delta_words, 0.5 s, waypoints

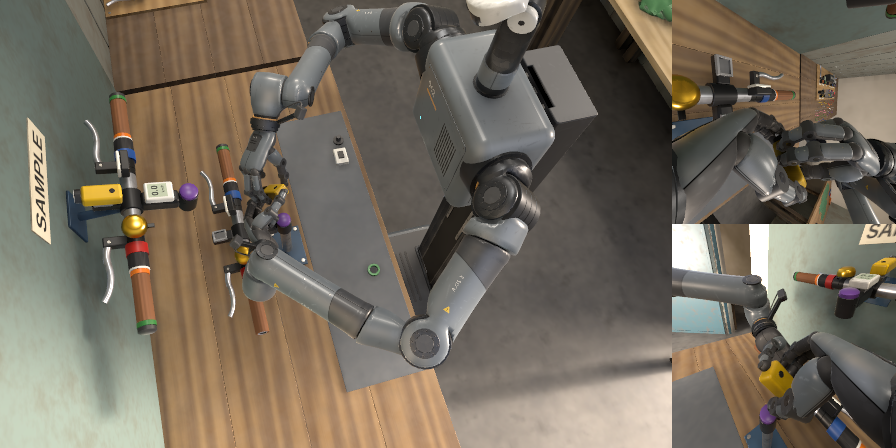R -108 1042 550, 34 84 -41, -65 -11 -75, 44, tips 17 17 123, 26 77 124, 6 77 124, -13 40 66. L -113 1053 543, 42 -14 90, 57 -73 -38, 75, tips 18 -1 124, 28 -93 124, 6 -93 125, -14 -43 56. Base. Camera 2210, 3 91 41, 100 -3 0

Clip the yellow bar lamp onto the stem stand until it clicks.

R right 0 close 17t500508500i500491500m500493500r500500500 L right 0 close 15t503473499i499515500m500513499r500500500 B500500500
